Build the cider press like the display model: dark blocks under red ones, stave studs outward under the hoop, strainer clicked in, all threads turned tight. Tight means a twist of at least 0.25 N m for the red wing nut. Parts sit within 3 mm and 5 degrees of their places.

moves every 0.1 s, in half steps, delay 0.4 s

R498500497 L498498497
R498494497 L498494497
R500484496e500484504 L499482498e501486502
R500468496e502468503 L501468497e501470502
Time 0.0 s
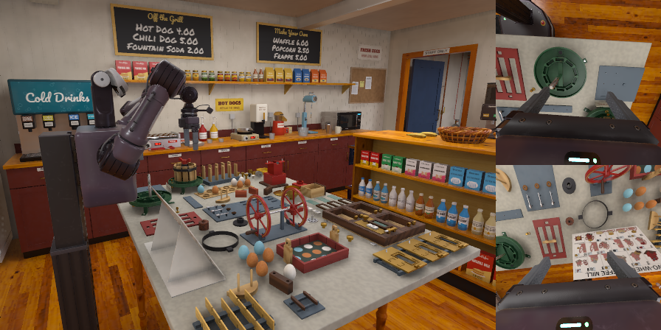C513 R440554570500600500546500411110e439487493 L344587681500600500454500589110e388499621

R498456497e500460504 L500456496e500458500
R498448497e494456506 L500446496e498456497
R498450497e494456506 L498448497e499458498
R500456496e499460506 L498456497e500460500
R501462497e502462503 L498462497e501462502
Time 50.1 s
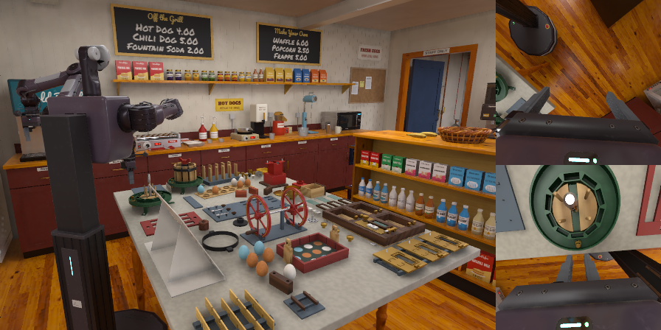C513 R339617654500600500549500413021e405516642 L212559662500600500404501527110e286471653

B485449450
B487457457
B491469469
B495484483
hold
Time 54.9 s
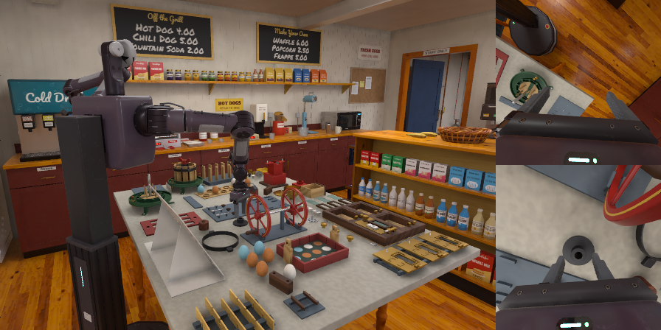C513 R490645604500600500446500416052e495528547 L272558666500600500414500551110e341471639

R499500498
R499516498
R501532497
R501534497
R500528496
R499514498
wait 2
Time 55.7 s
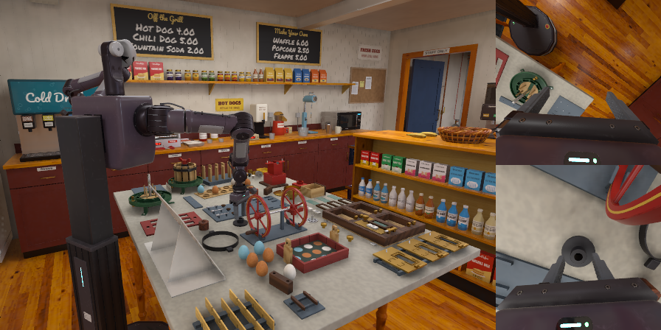C513 R490649604500600500446500416052e494530548 L272558666500600500414500551110e341471639

R499498498500500500460
R499498498500500500460
R501500497500500500460
R501500497502500499460
R501498497502500499467
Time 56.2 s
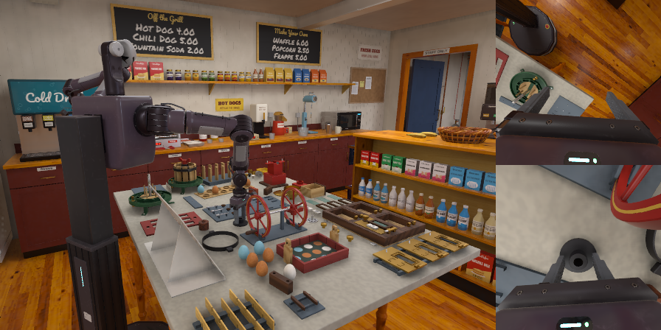C513 R490653604500600500446500416052e494532550 L272558666500600500414500551110e341471639

R501500497500500500500
hold
R499498498
hold
hold
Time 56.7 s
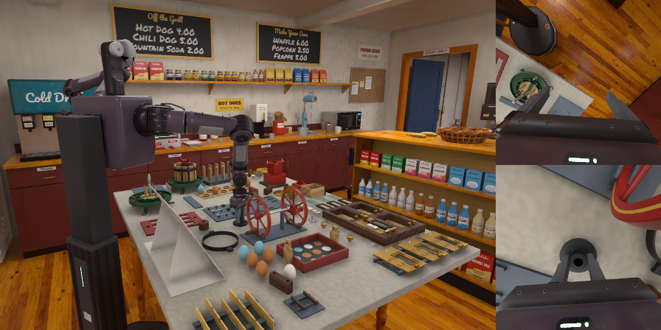C513 R490653604500600500446500416033e494532549 L272558666500600500414500551110e341471639

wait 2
R499478498
R499454498
R500426500
R499404498
R499390498
R499386498
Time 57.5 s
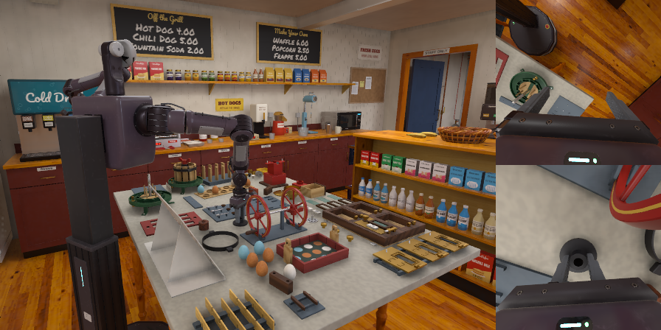C513 R490651604500600500446500416033e494531549 L273558666500600500414500551110e341471639

R499384498
R499386498
R499396498e498460485
R499410498e496462490
R499432498
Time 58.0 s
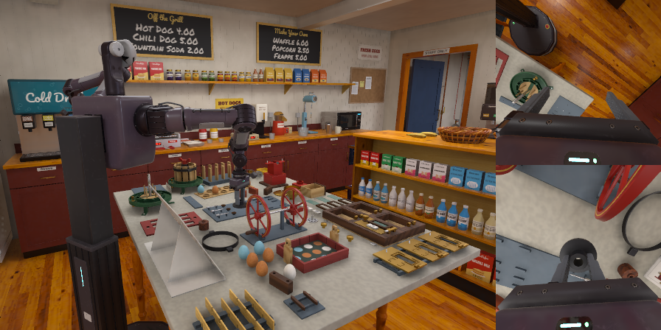C513 R490626604500600500446500416033e496520540 L272558666500600500414500551110e341471639

R497454499
R499476498e497486507
Re497488507
hold
hold
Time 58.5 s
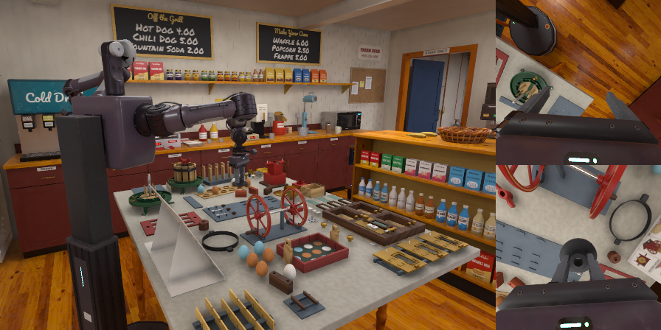C513 R490601604500600500446500416033e496510534 L272558666500600500414500551110e341471639

hold
B494503500
B483509500
B471517500
B461522500
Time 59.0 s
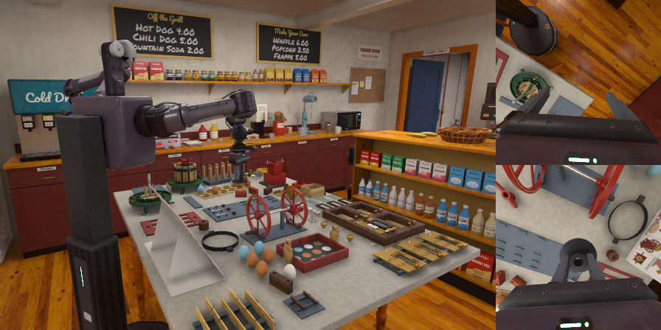C513 R490598604500600500446500416033e496508533 L273558666500600500414500551110e341471639

B453526500
B449529500
B448531500
B449530500
B452527499
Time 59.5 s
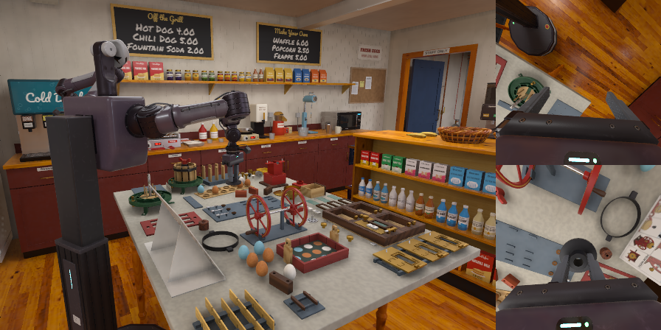C513 R480599598500600500446499416033e485508526 L262558660500600499414500551110e329471633

B459523499
B467518500
B478513501
B490506500
B497499497
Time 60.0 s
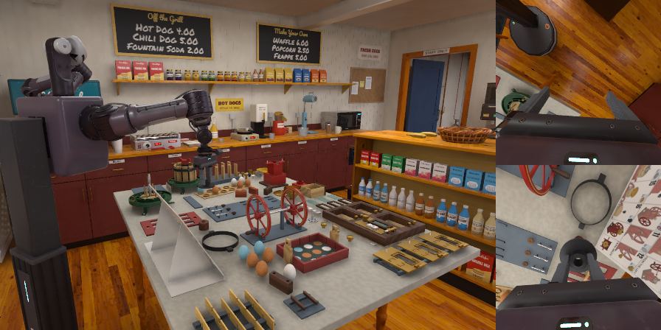C513 R450598581500600500446500416033e456508511 L233558644500600500414500551110e301471617

B498492493
B496486486
B492479479
B488473472
B486468466
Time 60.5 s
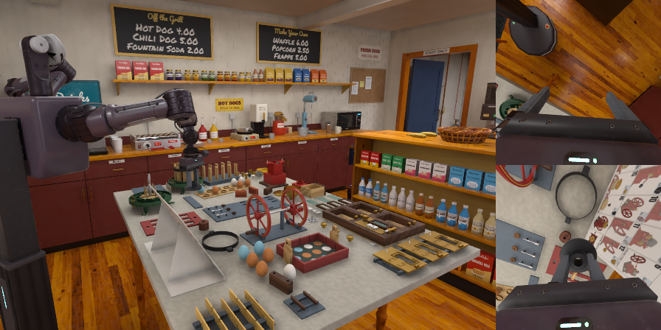C513 R439598575500600500446500416033e446508505 L222559638500600500414501551110e291471610

B484463461
B481457456
B479452450
B478449446
B476446442
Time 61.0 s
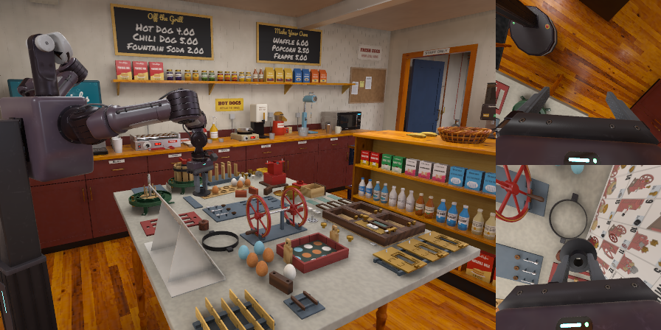C513 R453598552500600500439500421033e452508481 L242558634500600500419500559110e308471601

B474442439
B473439436
B473438435
B472437433
B471436432
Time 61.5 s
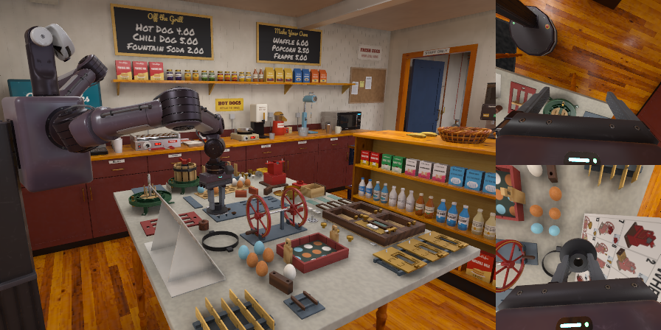C513 R474598501500600500424500435033e459508431 L284558622500600499432500573110e341471577

B471436432
B471436431
B472437434
B473439437
B475442440
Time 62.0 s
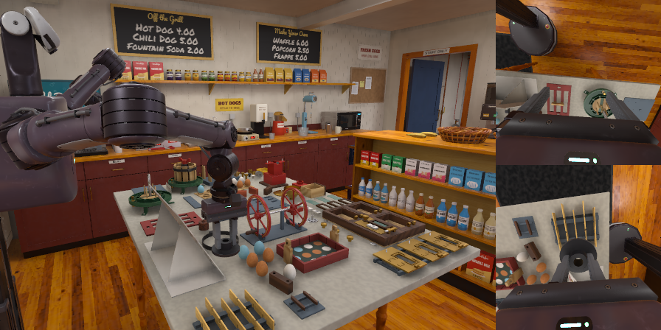C513 R485598429500600500410500456033e454508365 L331558594500600500453500588110e375471536

B476446443
B478451448
B480455453
B482459457
B484463461
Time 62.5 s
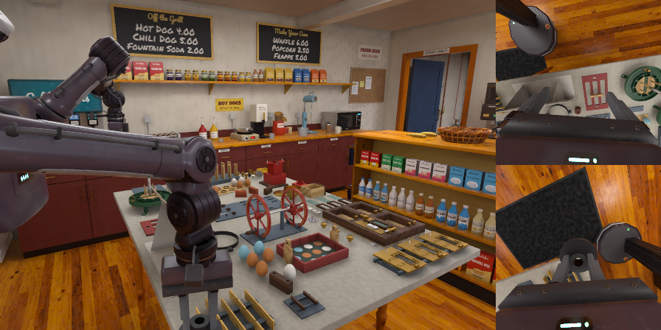C513 R479598355499600500402500480033e432509303 L371557554499600500476500597110e400471485

B487469467
B491473470
B493479478
B495487487
B498495495
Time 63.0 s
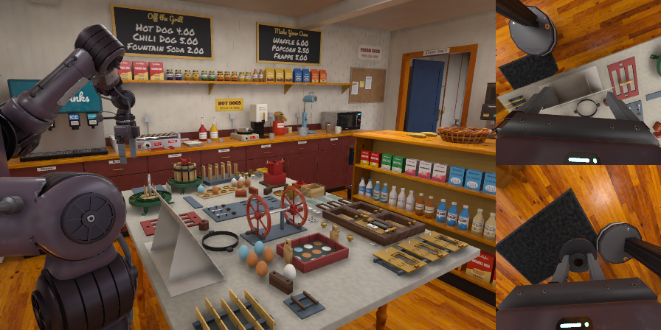C513 R462599307500600501400500497033e407508265 L391557521499600500493500600110e407471452

B503501500
B510507501
B518512501
B527517500
B536521500
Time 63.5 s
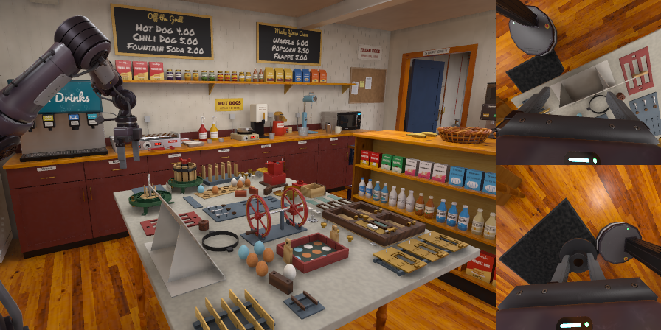C513 R453598289500600500400500504033e398507251 L399558508500600500501500600110e409472439

B542524500
B546526500
B547527500
B546527500
B545527503
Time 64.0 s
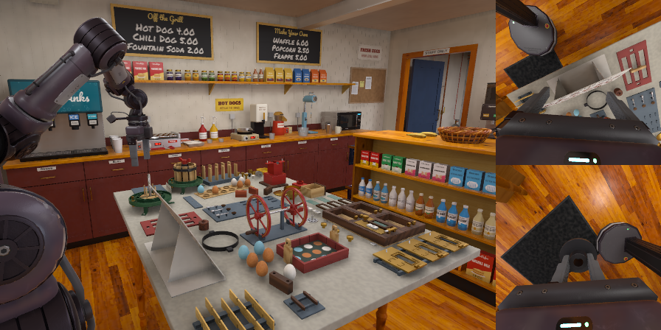C513 R464597296500600500400500504033e410508259 L409557515500600500501500600110e421472446

B541524501
B534519499
B526514499
B517509499
B507504499
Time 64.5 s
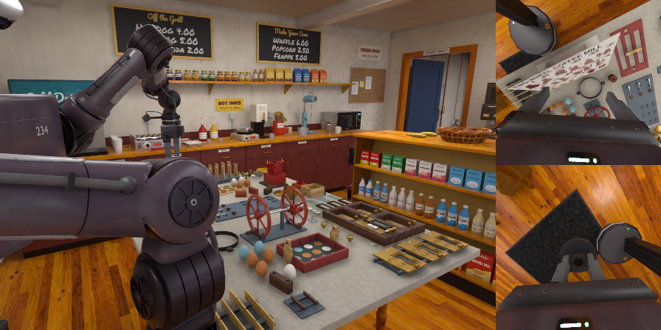C513 R488596313501600499400501504033e435508273 L432558532501600499500501600110e447471458

hold
hold
hold
hold
hold
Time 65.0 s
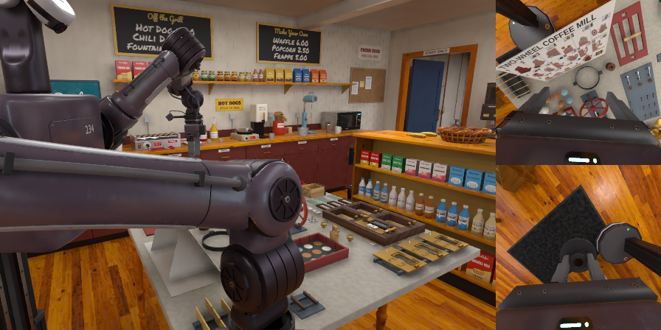C513 R504598318500600500400500504033e448508279 L449558538499600500501500600110e460471465

hold
hold
hold
hold
L492492502504502510460
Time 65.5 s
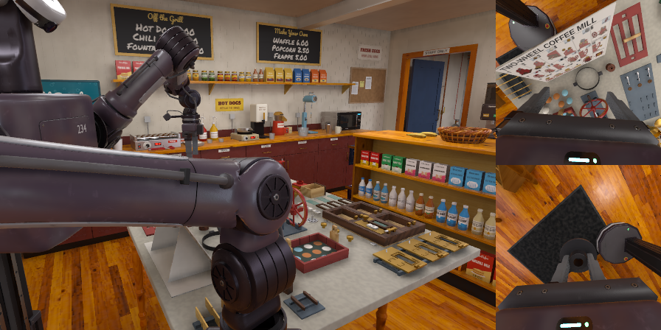C513 R503598318500600500400500504033e448508280 L448558537500600500501500600110e460472464

L482478509509502523460
L468456513515504540460
L455434514521506557500
L451408512528506572500
L457386506532506582460
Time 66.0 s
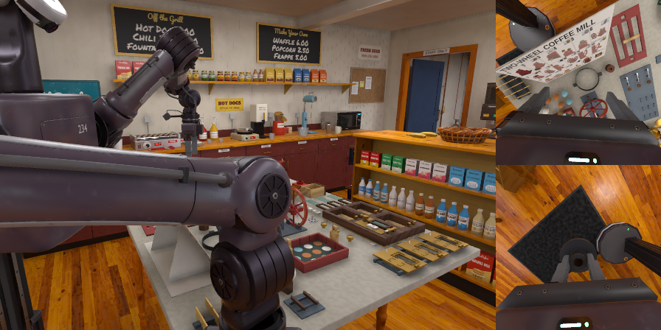C513 R502597318500600500400500504033e448508280 L446557538497600501501499600110e460472463

L475374497533502588460
L495368484533498588472
L518368472535494587500
L537368461538490585500
L556374446542486582500
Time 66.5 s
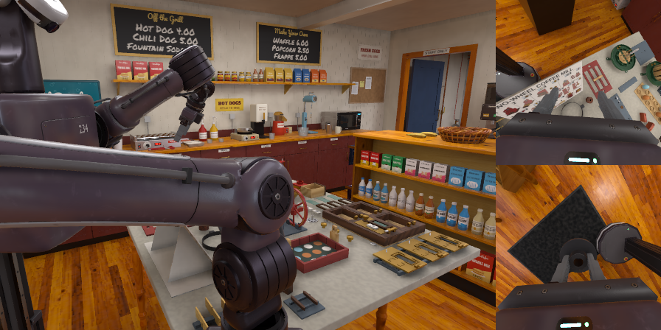C513 R503597318500600500400500504033e448508280 L434535541446581523512480597070e472488446

L574380433546480578500
L585392421553476571500
L595404413560474564500
L602416406570474556500
L605428400575478550500
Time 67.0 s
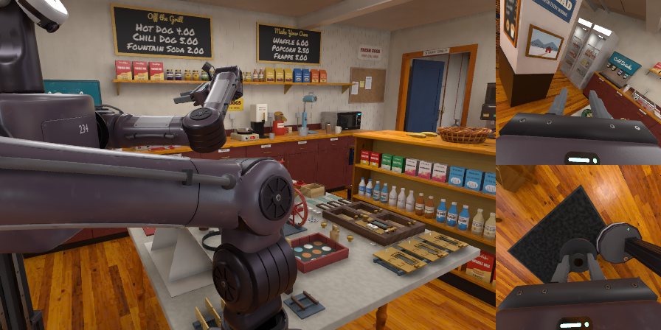C513 R503597318500600500400500504033e448508280 L439499531406507534529463588042e478527435

L607442396581482547500e455558641
L608454393583486547500e451528650
L611470391584488552500
L617488393581488556500
L621510399575486564500
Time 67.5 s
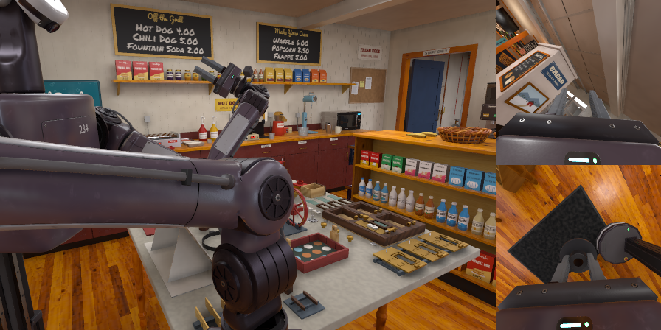C513 R503597318500600500400500504033e448508280 L464473505416446496539434565042e471559456

L626530408569482570500
L627558420562478570500
L623582433555474570500
L618606448549470568500
L608622462546470563500
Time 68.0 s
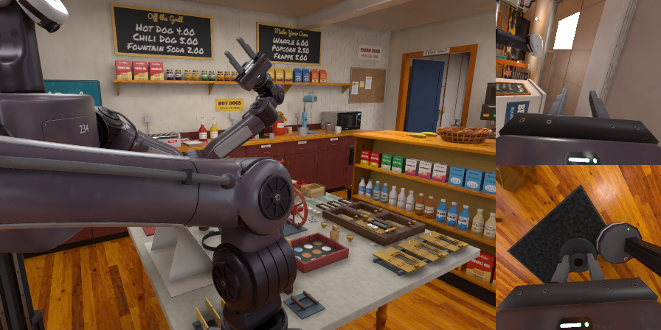C513 R503597318500600500400500504033e448508280 L494466476450437441570430514042e458556494

L595636474545472557500
L581646483543474554500
L565652488543478551500
L552656489542480549500e472450520
L540660489543482546500
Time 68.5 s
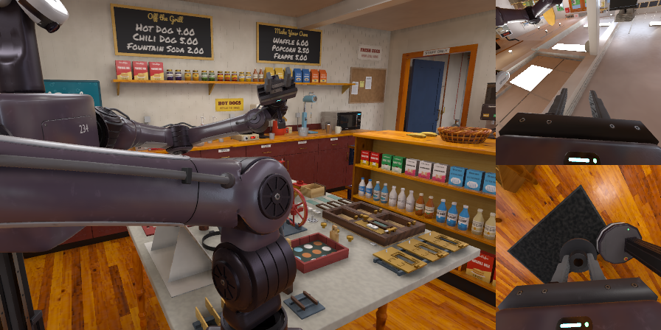C513 R502597318500600500400500504033e448508280 L524489458501460408598481509042e442537516

L527660490543486544500
L514662489545490543500
L506662487545494543500
L495660489550496542500e524470483
L486658492555496539500e527468479
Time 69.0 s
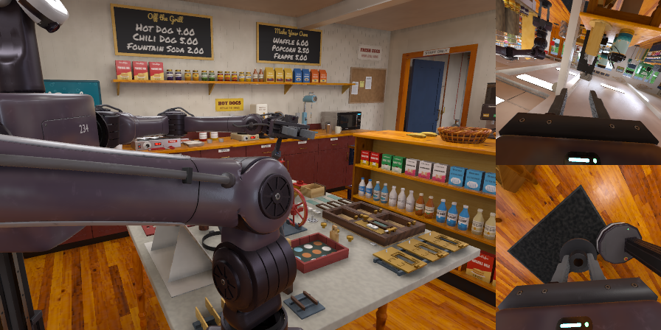C513 R503597318500600500400500504033e448508280 L540530453528505404594520528042e439524519

L478656502563498537500e536472475
L473654514569500535500e547474462
L476636534576502528500e549468453
L481620549580502523500e552470440
L490596556576502517500
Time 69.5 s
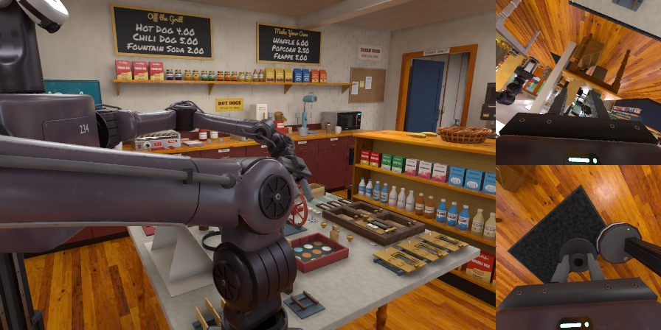C513 R503597318500600500400500504033e448508280 L539574450521557420580537547042e450518513

L497578556566502511500e537500449
L502566546549502507500e527518460
L504564530533502508500e521530466
L505566516521502508500e517534471
L504570507511500507500
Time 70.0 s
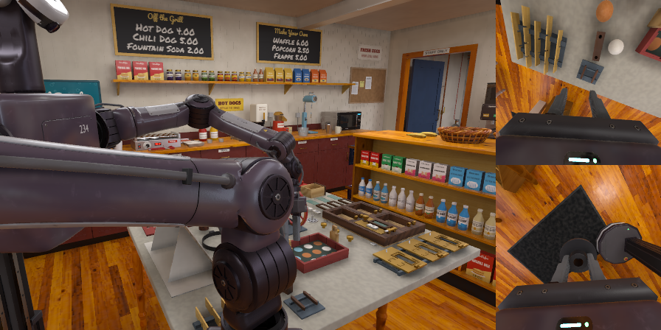C513 R503597318500600500400500504033e448508280 L532609460501597477573515567042e467513494

L505572504510500508500
L505570504510500508500
L507564503507500507500
L506556506506500506500
L508542505505500504500
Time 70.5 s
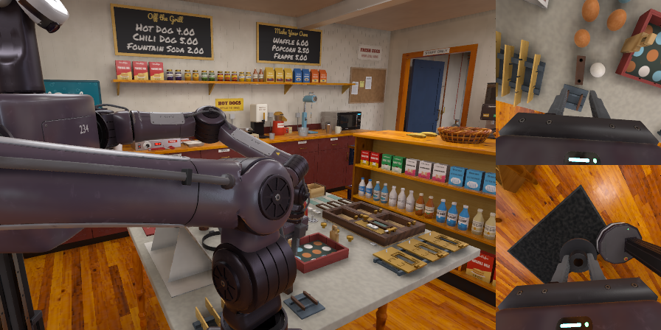C513 R503597318500600500400500504033e448508280 L532626467494600507574500567042e476524479

L508528505504500502500
L507518503
hold
hold
hold
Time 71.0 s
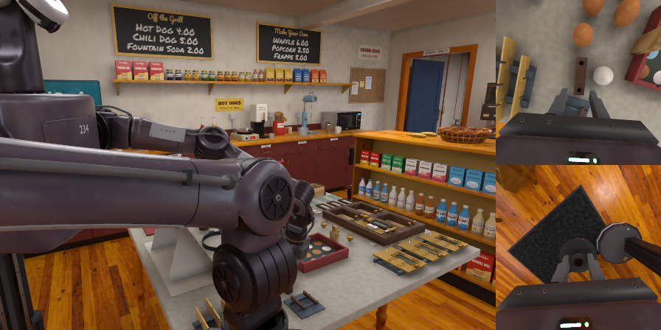C513 R503597318500600500400500504033e448508280 L532640467488598513574500567042e478537465

hold
hold
L508508505
L510510505
L510512505
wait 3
